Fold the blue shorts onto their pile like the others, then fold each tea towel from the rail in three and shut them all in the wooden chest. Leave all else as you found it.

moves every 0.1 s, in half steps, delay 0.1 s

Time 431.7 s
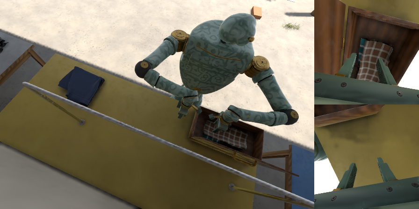C566 R551723332496599490465489407050e493656369 L607723310496599490536510593050e685668313

B511446499
B509454500
B507463500
B505471500
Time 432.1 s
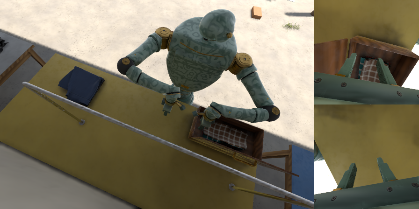C566 R529723336497599490465489407050e470656373 L585723314496599490536510593050e662668316

B504481500
hold
hold
hold
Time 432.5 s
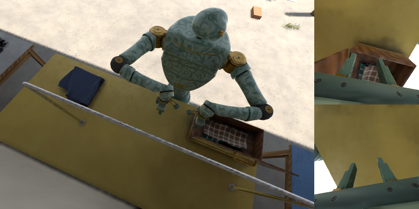C566 R522723337497599490465489407050e461656375 L578723315496599490536511593050e653668318

hold
hold
hold
hold
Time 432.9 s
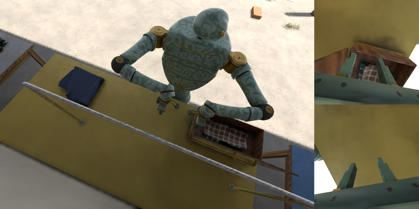C566 R523723337496599490465489407050e462656374 L579723315496599490536511593050e654668318

hold
hold
hold
L502486499
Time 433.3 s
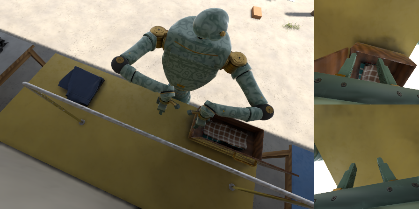C566 R523723337496599490465489407050e462656374 L579723315496599490536511593050e654668318

L505472496500500500496
L509452491502500499500
L514440487504500498497
L517428479
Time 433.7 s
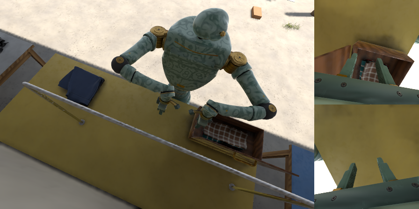C566 R523723337496599490465489407050e462656374 L580716314496600491536510593043e655665318

L520422476504500498496
L523420472
L524422470504498498495
L528424464504498498500
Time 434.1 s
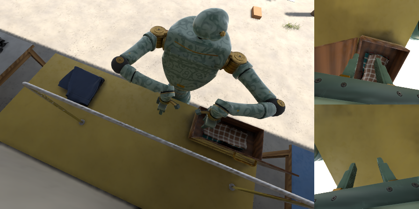C566 R523723337496599490465489407050e462656374 L585700309497600493536508593034e658655319

L530422460505500496495
L534424454505500496500
L535428451505500498496
L538436448
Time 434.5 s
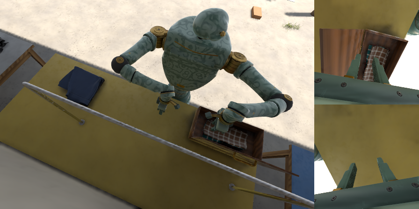C566 R523723337496599490465489407050e462656374 L591684300499600497536503593025e659647321

L541446445504500498497
L542462442505500498500
L542476442505500496500
L543486439505500496500
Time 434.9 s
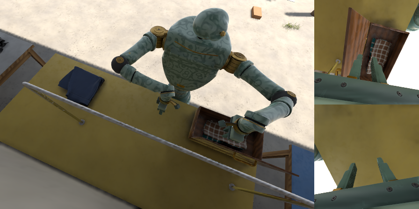C566 R523723337496599490465489407050e462656374 L600674288500600501536499593022e659642322

L545490438507500497500
L548492435507500497500e481488496
L549492432505500496500e473484492
L551492427505500496500e460484489
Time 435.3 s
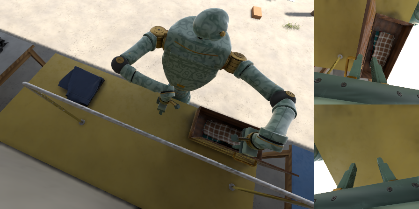C566 R523723337496599490465489407050e462656374 L609672274502600507536493593022e656640321

L551494427505500496500
L548496431505498496500
L542498437503498497500
L532500453503500497500
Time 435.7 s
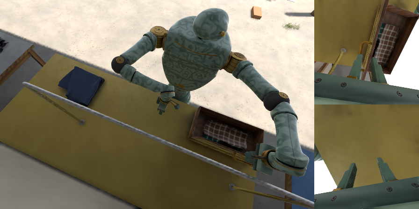C566 R523723337496599490465489407050e462656374 L620671259503599511535488593022e645637318

L521500469
L511500484
hold
hold
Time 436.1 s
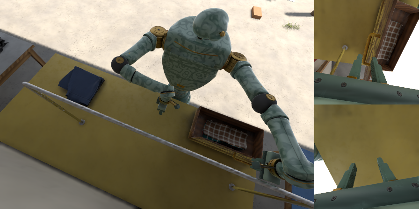C566 R523723337496599490465489407050e462656374 L623671254504599513535487593022e630638316

hold
L501506502
L501512502
L503520503
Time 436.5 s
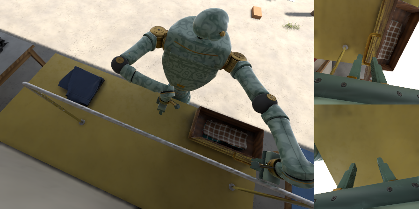C566 R523723337496599490465489407050e462656374 L624672254505599512535487593022e631638316

L505526502
L506532504
L504536505
L504538505
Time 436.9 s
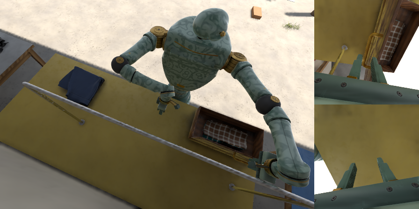C566 R523723337496599490465489407050e462656374 L625678254505599512535487593022e638641315

L504538505
L502538505
L501538506
L502534504
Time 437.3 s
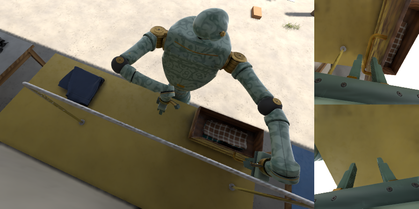C566 R523723337496599490465489407050e462656374 L625686255505599512535487593022e644646316

L502528504
L502522504
L502516504
hold
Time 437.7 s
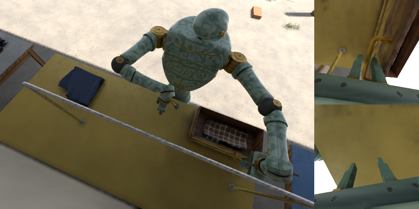C566 R523723337496599490465489407050e462656374 L625692255505599512535487593022e647650316

hold
hold
L498500501500500500489
hold
hold
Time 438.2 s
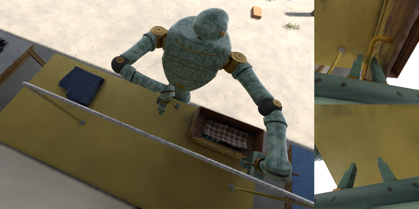C566 R523723337496599490465489407050e462656374 L626692255505599512535487593022e647650316

hold
L500500500500500500488
hold
L499500498
